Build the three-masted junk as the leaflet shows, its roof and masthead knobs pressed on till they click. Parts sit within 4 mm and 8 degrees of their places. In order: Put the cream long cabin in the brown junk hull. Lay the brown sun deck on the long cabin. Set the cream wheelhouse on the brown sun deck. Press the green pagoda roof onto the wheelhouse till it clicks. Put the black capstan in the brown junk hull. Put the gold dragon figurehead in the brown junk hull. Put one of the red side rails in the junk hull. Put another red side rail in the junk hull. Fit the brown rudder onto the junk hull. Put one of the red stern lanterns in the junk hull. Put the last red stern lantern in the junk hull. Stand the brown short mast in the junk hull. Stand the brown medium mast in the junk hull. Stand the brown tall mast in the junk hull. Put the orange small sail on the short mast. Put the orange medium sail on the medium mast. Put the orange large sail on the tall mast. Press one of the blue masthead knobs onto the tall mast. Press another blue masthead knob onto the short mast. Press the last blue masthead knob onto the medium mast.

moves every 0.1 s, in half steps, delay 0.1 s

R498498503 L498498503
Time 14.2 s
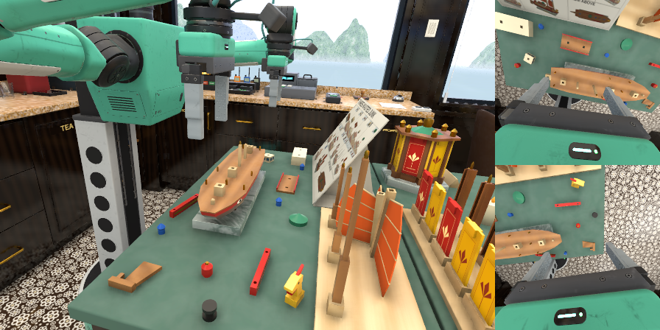C522 R485530358499600500479500402110e397498339 L522536463500600501479501402110e532498553

R498494503 L498494503
R499482502e503482499 L499484502e499486497
R499466502e503466499 L499468502e499470497
R498454503e503456499 L498454503e499460497
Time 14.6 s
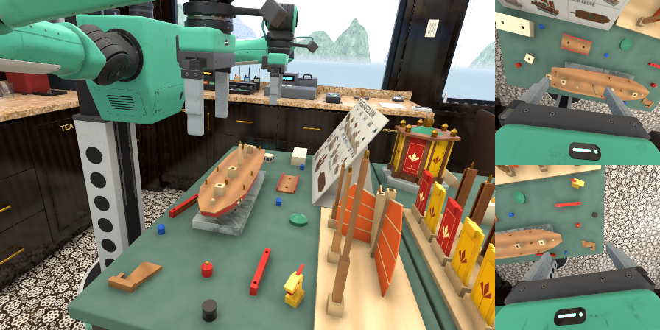C522 R485528358499600500479500402110e397497339 L522533462500600501479501402110e532496553

R497448505e504454500 L497448505e499456497
R498452503e504456500 L498452503e499458497
R499458502e503460499 L499458502e500462496
R499456502e503456499 L497458501e500462496
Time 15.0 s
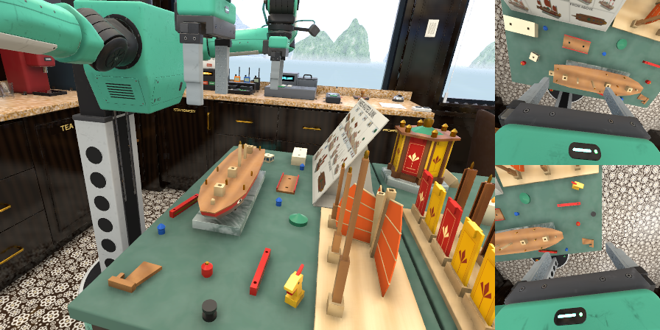C522 R485518358499600500479500402110e397487339 L522523463500600501479501402110e532487553

R498452503e503452499 L497454501e499458497
R498456503e502454501 L498456503e501460498
R498458503e503458499 L498460503e501460498
R498454503e503456499 L498456503e501458498
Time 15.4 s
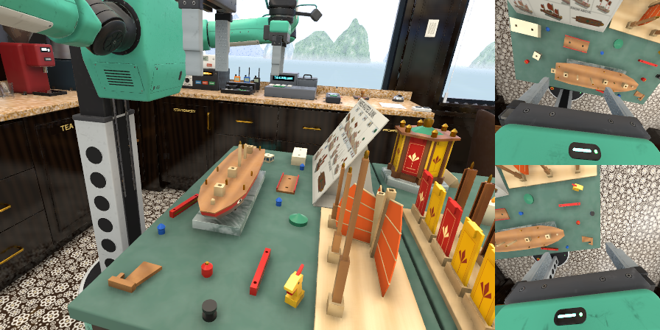C522 R485509358499600500479500402110e397478339 L522514463500600501479501402110e532478553

R498458503e502454501 L498458503e501458498
R496468502e500458500 L498468503e501466498
R497482501e500474500 L498482503e501482498
R499492502
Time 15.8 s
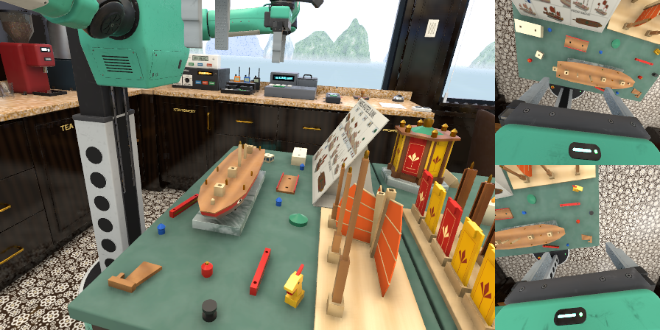C522 R485501358499600500479500402110e397469339 L522506463500600501479501402110e532469553

hold
hold
R498496503
hold
B501495499
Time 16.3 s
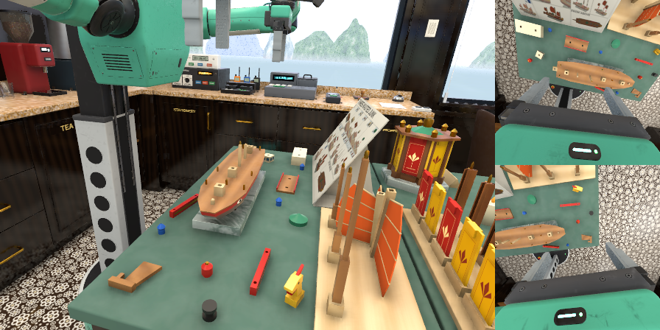C522 R485501358499600500479500402110e397468339 L522506463500600501479501402110e532468553

B505483496
B509469493
B512457491
L499502487 B514450490
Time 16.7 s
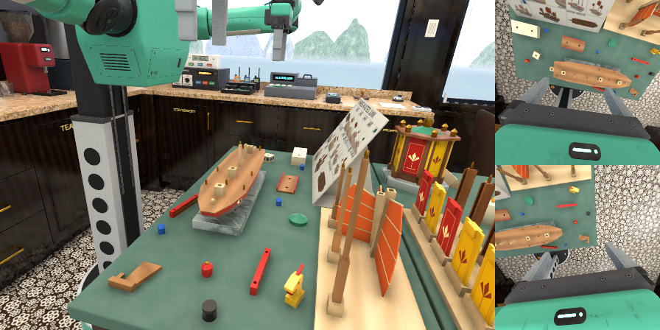C522 R484500352499600499478499402110e396468332 L522506456500600500478500402110e533468544

B514448489
B513453489
B510462492
B507476495
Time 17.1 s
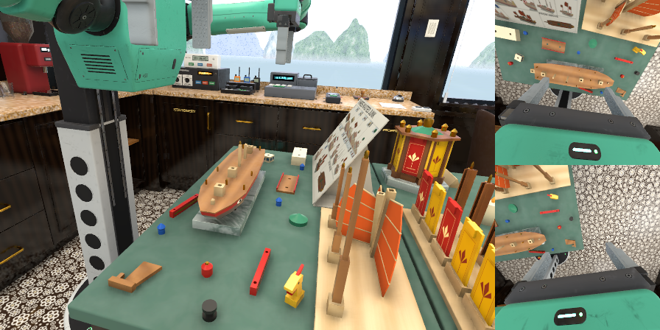C522 R480502324499600501475501403110e391469310 L521507427500600501475501403110e536469518

B503490498
hold
hold
hold
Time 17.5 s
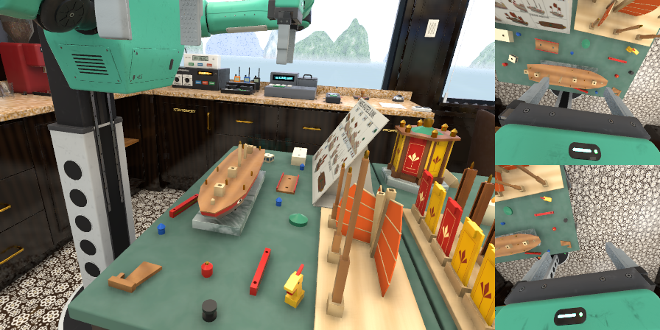C522 R479501319499600500474500403110e390468304 L521506421500600501474501403110e536469512

hold
hold
hold
hold
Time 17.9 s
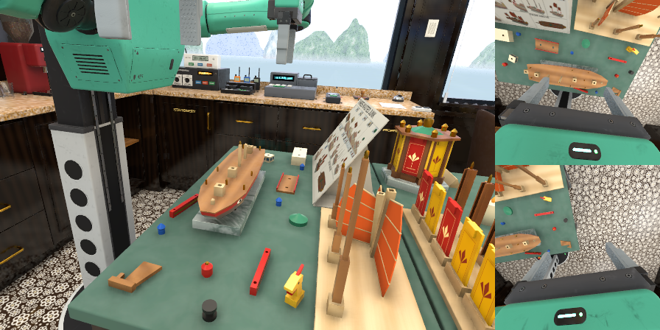C522 R479502318499600500474500403110e390469304 L521507420500600501474501403110e536469510

hold
hold
hold
hold
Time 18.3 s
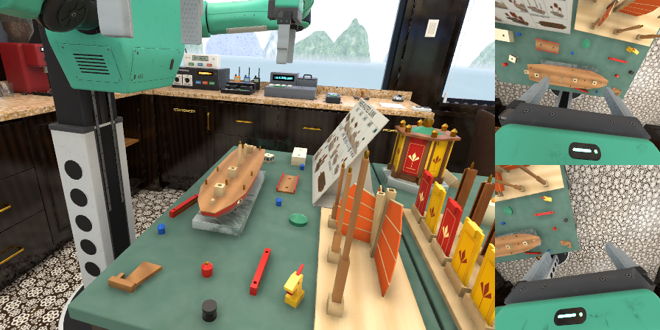C522 R479501319499600500474500403110e390468304 L521506421500600501474501403110e536469511

hold
hold
hold
hold
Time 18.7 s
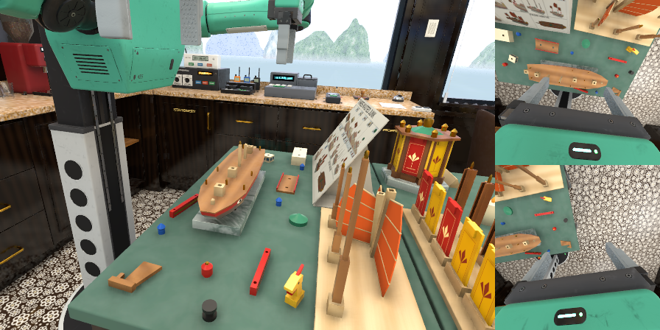C522 R479501318499600500474500403110e390468304 L521506421500600501474501403110e536469511

hold
R497496505 L497496505
hold
hold
hold
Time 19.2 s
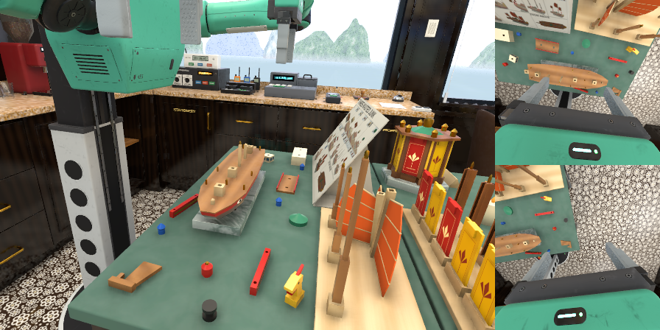C522 R479501319499600500474500403110e390468304 L521506421500600501474501403110e536468511

L501502513500498500500e501496510
L506508525500494500470e501490524
L514514549500488500500
L522522570500484500500
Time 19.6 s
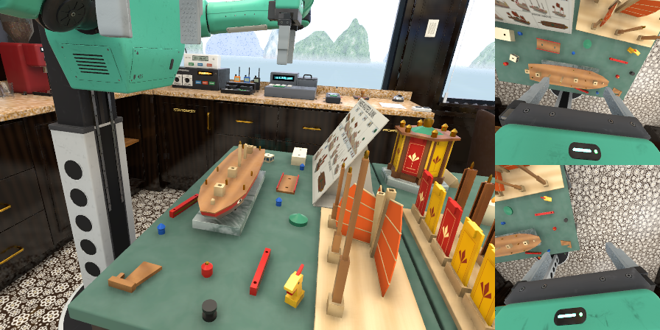C522 R479501319499600500474500403110e390468304 L522507423500600501476501403100e537467514

L531532590500476500500
R498496503 L537540603500468500500
L538544609498464499500
L535546609498462499500
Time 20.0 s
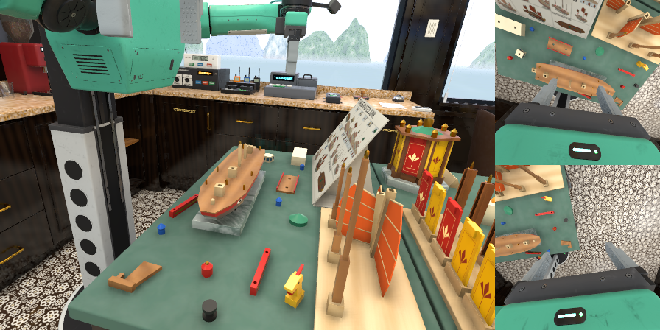C522 R479501319499600500474500403110e390469304 L528514441500600501493501400080e537472532

L537546608500460500500
L537550608502456501500
L538554606500454500500e464522595
L536556605500454500500
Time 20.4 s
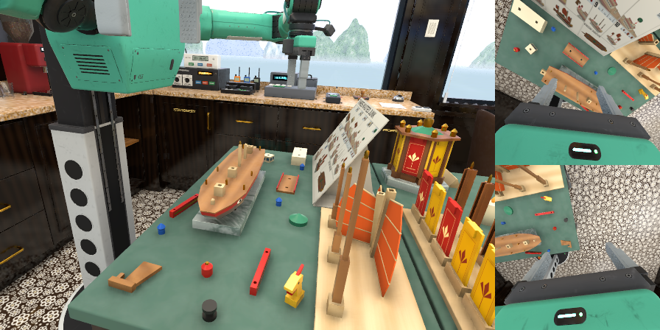C522 R479501319499600500474500403110e390469304 L536525464500600500523500403080e532478556

L535558602500454500500
L535560602500454500500
L536564600500454500500
L534568597501454498500
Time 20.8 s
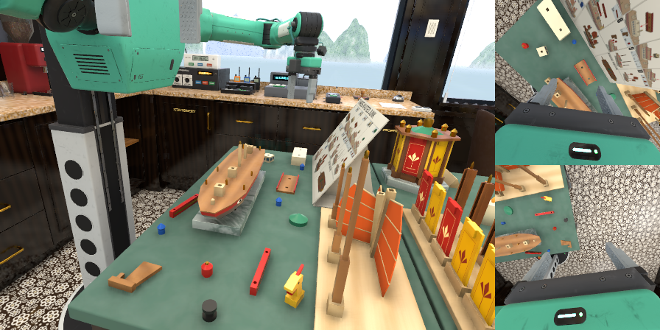C522 R479501319499600500474500403110e390469304 L544538486500600500555500417080e522484576

L532574593501454498500
L531578590500456500500
L530584585500458500500e462520538
L527590578499460497500e470514529
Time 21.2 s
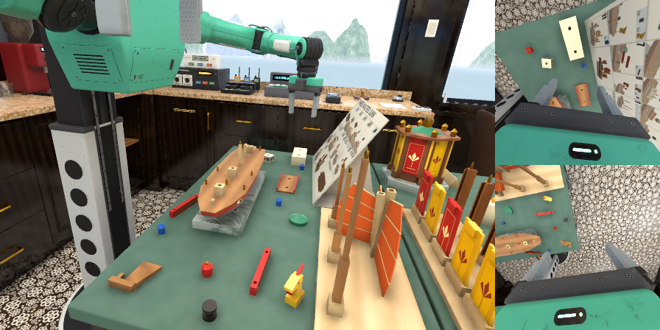C522 R479501319499600500474500403110e390469304 L552554506500600500580500440080e512489589

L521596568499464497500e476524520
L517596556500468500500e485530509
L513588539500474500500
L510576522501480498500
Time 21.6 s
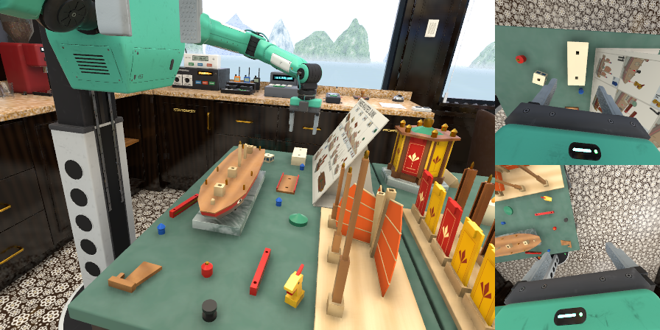C522 R479501319499600500474500403110e390469304 L557574521500600500593500464080e506494594

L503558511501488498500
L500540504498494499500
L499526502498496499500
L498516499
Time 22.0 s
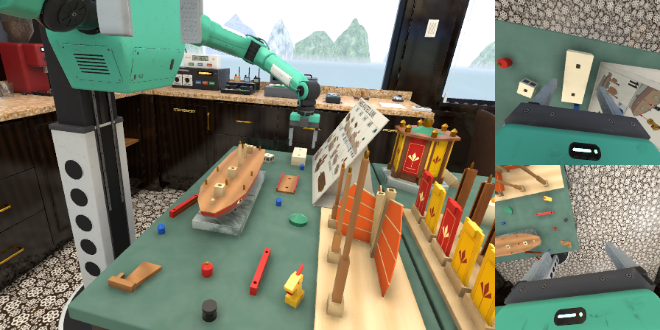C522 R479501319499600500474500403110e390469304 L558588524500600500597500474080e506499593

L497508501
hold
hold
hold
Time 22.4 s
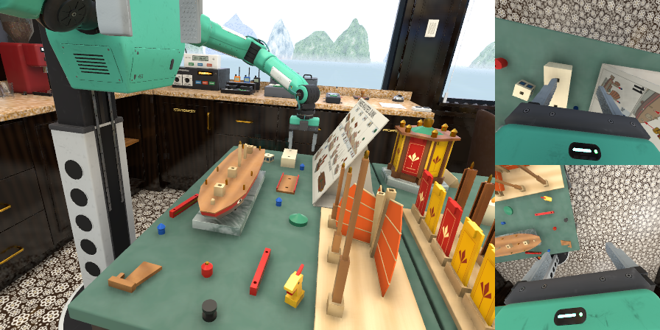C522 R479501319499600500474500403110e390469304 L558590524500600500597500475080e506500593

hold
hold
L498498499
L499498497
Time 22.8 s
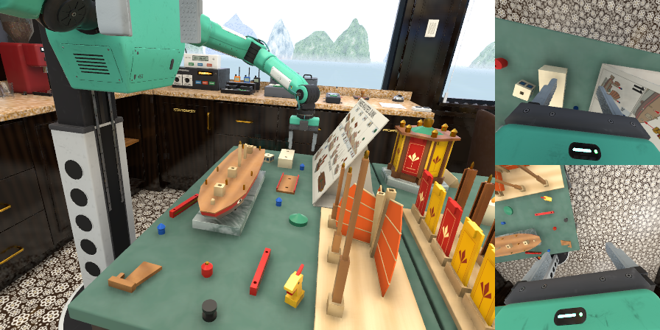C522 R479501319499600500474500403110e390469304 L558590524500600500597500475080e506500593

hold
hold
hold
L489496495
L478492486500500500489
